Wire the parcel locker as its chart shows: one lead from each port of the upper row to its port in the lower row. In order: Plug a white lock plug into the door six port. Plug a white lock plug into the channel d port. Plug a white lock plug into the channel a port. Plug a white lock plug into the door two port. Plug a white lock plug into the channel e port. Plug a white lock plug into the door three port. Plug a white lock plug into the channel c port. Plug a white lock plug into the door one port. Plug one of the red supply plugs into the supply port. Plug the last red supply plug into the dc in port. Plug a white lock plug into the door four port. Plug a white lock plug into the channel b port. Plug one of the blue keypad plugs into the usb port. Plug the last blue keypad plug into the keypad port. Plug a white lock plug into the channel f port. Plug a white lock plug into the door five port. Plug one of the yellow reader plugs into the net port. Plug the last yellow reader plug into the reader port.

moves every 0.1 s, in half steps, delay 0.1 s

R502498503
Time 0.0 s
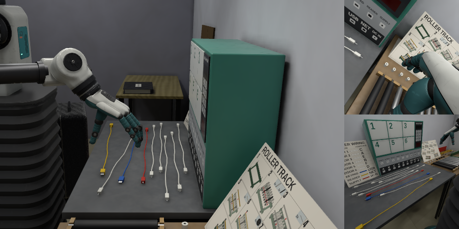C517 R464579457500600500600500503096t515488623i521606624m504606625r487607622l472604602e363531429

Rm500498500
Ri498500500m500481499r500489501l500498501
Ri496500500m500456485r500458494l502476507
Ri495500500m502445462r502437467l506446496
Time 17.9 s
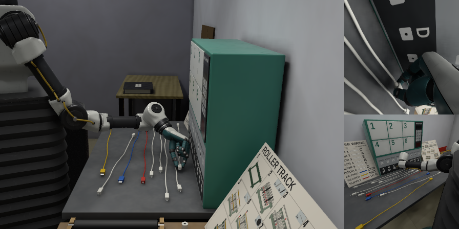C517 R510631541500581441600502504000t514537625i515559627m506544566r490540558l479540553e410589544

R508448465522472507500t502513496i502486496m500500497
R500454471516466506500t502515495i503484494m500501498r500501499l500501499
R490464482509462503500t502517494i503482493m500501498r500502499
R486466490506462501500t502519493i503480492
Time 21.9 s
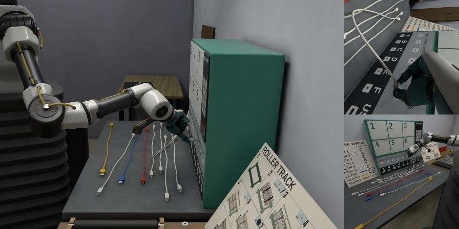C517 R515605532567574510486499599000t515536625i515559627m506544565r490542558l478541553e413570478

R508496502t501510497r500500501
R506496501499500498500
Rt500511497i502488496r500501500
R504498502t499512496i502487495m500500499r500501499l500500499
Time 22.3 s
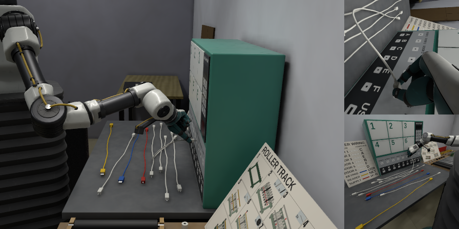C517 R516605532567574510486499599000t516537625i515560627m506544566r490542559l478541553e414570479

Rt500514496i503486495m500501498r500501498
Rt500515495i503485495r500500498l500501498
Rt500518494i503482494m500500498r500500498
R504498502498498501500t501528488i504473488m500499500r500500499l501500500
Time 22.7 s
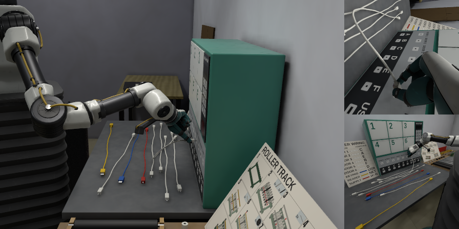C517 R516605532567574510486499599000t516537625i517559627m507545564r490543557l478542552e414571479

R507498503497498499500t503537481i506463480
R509498503497496499500t503538481i507462480m500500499
R511498502496496498500t503537481i507462479l500501499
R510498500
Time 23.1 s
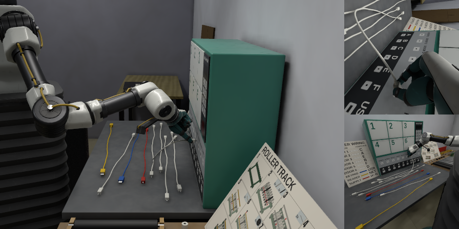C517 R517605531566574510483501599000t516538625i516559627m507545563r490543557l478541552e416571480

R513496501496498498500
R516496501497496499500
R516498501497496499500
R517498500
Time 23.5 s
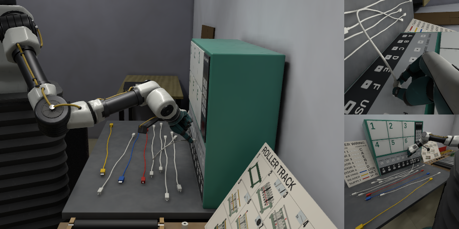C517 R517605531566574511481503598000t517539625i516559627m507545563r490543557l478542551e417571482

R520498501
R521498502t501535482r500501499
R523498501t502536481
hold
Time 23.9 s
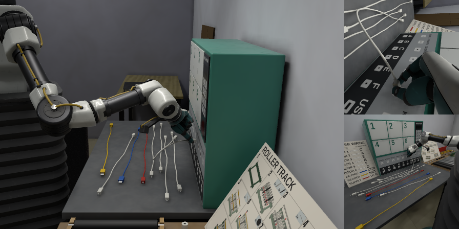C517 R519605531566575511480503598000t518539625i516560627m507545563r490543556l478542551e418571483

hold
R513498501498502497500
hold
hold
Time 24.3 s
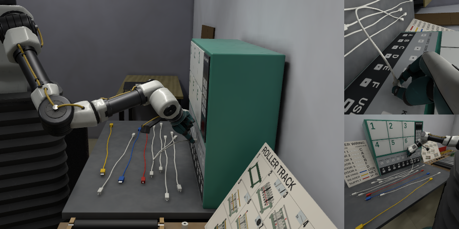C517 R519605532566574510480504598000t519540624i516560627m507545563r490543556l478542551e418572484

R506498501504508499500
R499498503509512499500t500530486i506465483
R495498503t499527487i505468485
R492498503503504501500t500525489i505471487
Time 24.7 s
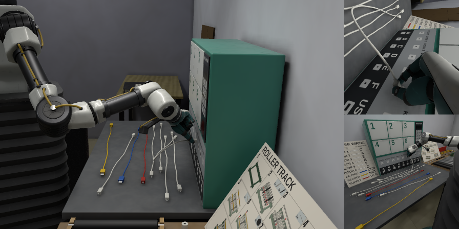C517 R519605532567574510485500599000t517539625i516560627m507545563r490543556l478542551e416571481

Rt500524490i504472488
Rt500517494i503479493
Rt500511496i502485495m500501499
Rt500512496
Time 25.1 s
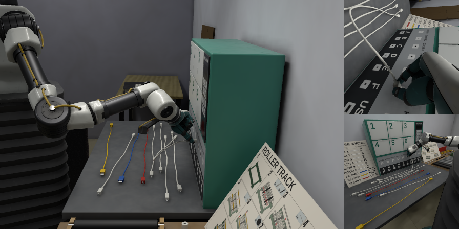C517 R518605532566574510486499599000t516537625i515560627m507545562r490543556l478542551e416571481

Ri502486495
Rt501514495i503485495
Rt500507498i501492498
Rt500499500i500499500
Rt500498500i499502500
Rt500496500i500504500
Rt500490500i499508499m500499503r500499502l500499501
Rt500492499i500506498r500498505l501497503
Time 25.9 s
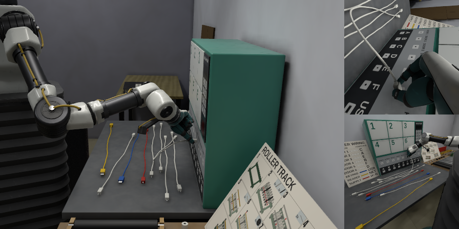C517 R518605532566574510486499599006t516534625i515563627m507546562r490543556l478542551e416571481

Rt499495499i500502499m500499505r500499504l500499504
Rt499500499m500499507r500497504l500499503
R486482500i500498500m500500505r500498504l500499505
R460458498m499501504
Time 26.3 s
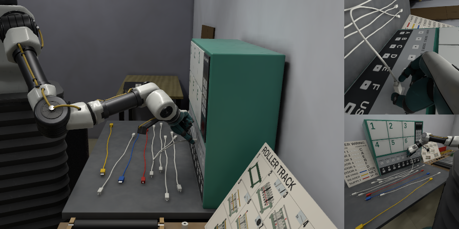C517 R518605532566574510486499599013t515528624i515567626m507544569r490540561l478540555e415571480

R441440499500504500500m500500502l501499504
R432434501499510503500m500500502r500500502
R440446508500516510500m500500502
R457468512500524517500m500500502r500500502
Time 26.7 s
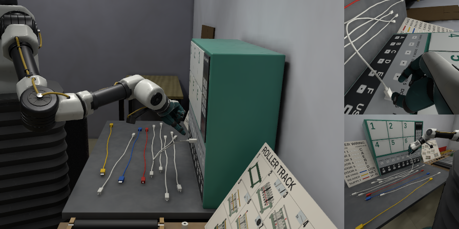C517 R506594531566575506491500600012t515528624i515566625m507544572r490540565l479539559e410555463

R479486515501530519500
R489496512501534519500r500501501
R494500512504534519500m500500501
R495500511504534519500
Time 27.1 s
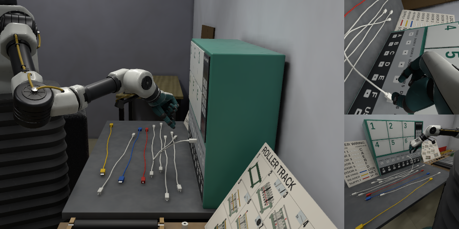C517 R501592533555583494513499599012t515528624i515566625m507544574r490540566l479539560e409562468

R494500509504534519500
R494502509504534519500
R495504511505532518500
R495504511507532517500
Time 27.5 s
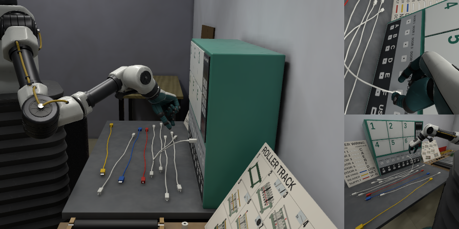C517 R500593534540590485536499593012t515528624i515566625m507544574r490540566l479539560e410573479

R496502508509534516500
R495502506509534516500
R495502506509534516500
R496502508510532515500
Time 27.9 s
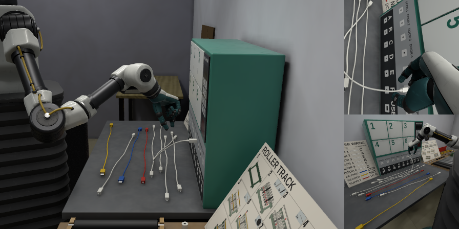C517 R498594535525595484557499582012t515528624i515566625m507544574r490540566l479539560e411579487

R496502508512532514500
R493504507512532514500
R492502506514534513500
R495502506515534511500
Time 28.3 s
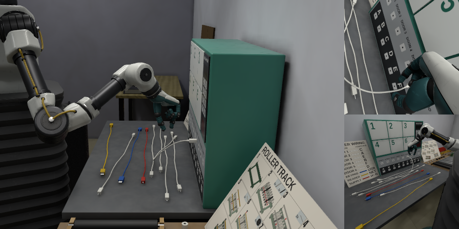C517 R497596536511599488575499566012t515528624i515566625m507544574r490540566l479539560e411581491

R493502505515532511500
R493504505517532510500
R493502505512526506500
hold
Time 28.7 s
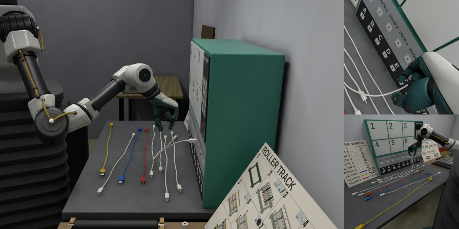C517 R495597537502600498589499546012t515528624i515566625m507544574r490540566l479539560e409583492

hold
R499498503500500500500
hold
hold
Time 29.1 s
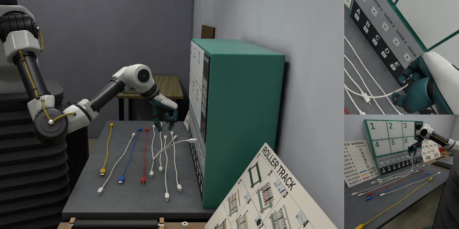C517 R495597538501600499590499543012t515528624i515566625m507544574r490540566l479539560e409583493

R498496501
B500500501
B500500508
B500500521
B500500536
B500500551
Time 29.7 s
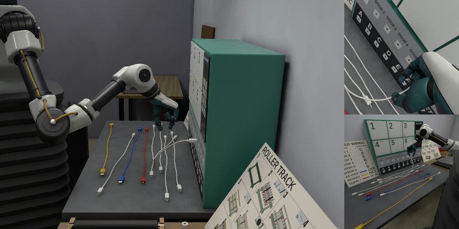C517 R496597543501600499588499547012t515528624i515566625m507544574r490540566l479539560e414583496

B500500561
B500500570
B500500574
B500500575
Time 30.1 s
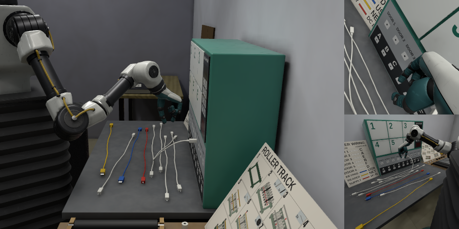C517 R498597569501600500578499562012t515528624i515566625m507544574r490540566l479539560e426583509

B500500572
B500500564
B500500555
B500500541
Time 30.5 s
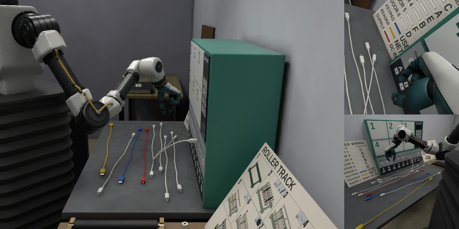C517 R495597598501600500564499577012t515528624i515566625m507544574r490540566l479539560e436583523

B500500527
B500500512
hold
hold
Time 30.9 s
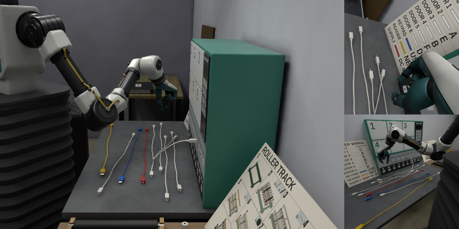C517 R493597607501600500559499581012t515528624i515566625m507544574r490540566l479539560e438583527

hold
hold
hold
R501508504505514507500t500502500i500497499
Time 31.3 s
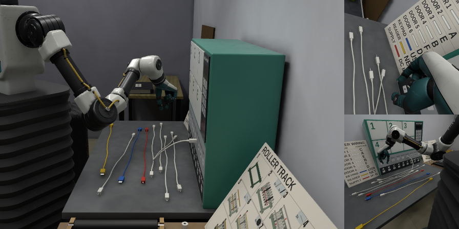C517 R493597607501600500559499581012t515528624i515566625m507544574r490540566l479539560e438583527

R506518508511528512500t501506499i501493498m500500498r500500498l500501498
R508522509512534514500t500501500i500498500m499500500r499500500l500501500
R506522508514534513500t500504499i500496499m500500499r500500499l500500499
R506522508514534513500t499497501i499504501m500500501r500500501l500500501
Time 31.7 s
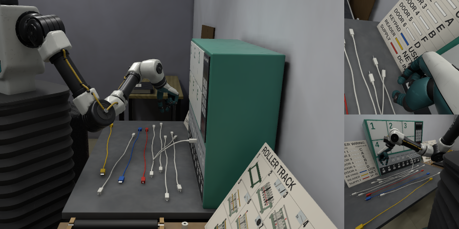C517 R494601609493599509575499566007t515531624i516562625m506544573r490540565l479539559e436585529

R506524508515534511500
R507522507517534510500t500497501
R507524507516534509500
R507522510517534507500
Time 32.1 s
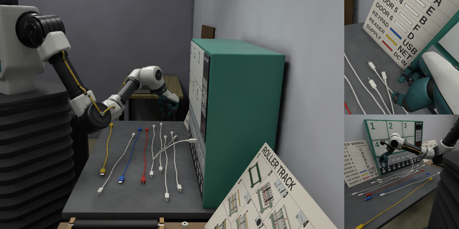C517 R496607611489597522589500546010t515529624i515565625m507544574r490540566l479539559e431588530

R507524510517534507500
R506524508519532506500
R508524509518532505500
R508522509517534503500
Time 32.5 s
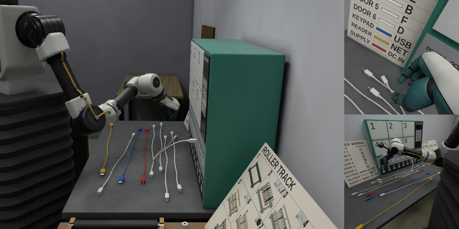C517 R498612613491592537597500523010t515529624i515565625m506544574r490540566l479539559e426590532

R510522510518534502500
R510524510520534501500
R510524510520534501500
R510524510519534499500
